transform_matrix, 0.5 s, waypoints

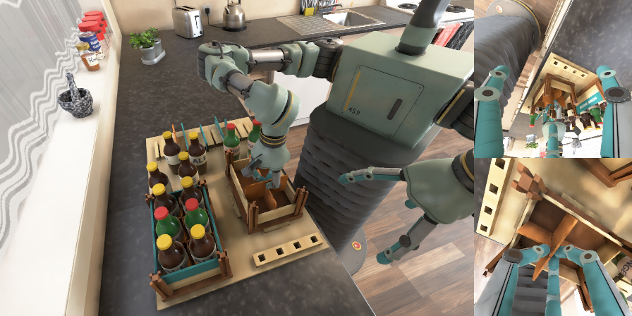R 433 -84 116, 1 0 -100, -38 -92 0, 7, tips 0 -14 146, 8 6 144, -8 6 145. L 410 165 242, 3 -34 -94, 83 53 -17, 142, tips 0 82 147, 71 -41 147, -71 -40 147. Base. Camera 743 155 607, -45 -53 -72, -75 66 -2
right matrix: 0.923 -0.385 0.006 0.433 -0.385 -0.923 -0.005 -0.084 0.007 0.002 -1.000 0.116; gripper: 0.007; thumb: 0.000 -0.014 0.146; index: 0.008 0.006 0.144; middle: -0.008 0.006 0.145
left matrix: -0.559 0.829 0.027 0.410 0.776 0.534 -0.336 0.165 -0.293 -0.167 -0.941 0.242; gripper: 0.142; thumb: 0.000 0.082 0.147; index: 0.071 -0.041 0.147; middle: -0.071 -0.040 0.147
base: 0.000 0.000 0.000

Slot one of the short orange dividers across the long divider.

right matrix: 0.923 -0.385 0.006 0.433 -0.385 -0.923 -0.005 -0.084 0.007 0.002 -1.000 0.130; gripper: 0.019; thumb: 0.000 -0.019 0.146; index: 0.015 0.008 0.146; middle: -0.015 0.009 0.146
left matrix: -0.559 0.829 0.027 0.409 0.776 0.534 -0.335 0.165 -0.293 -0.166 -0.942 0.242; middle: -0.071 -0.041 0.147
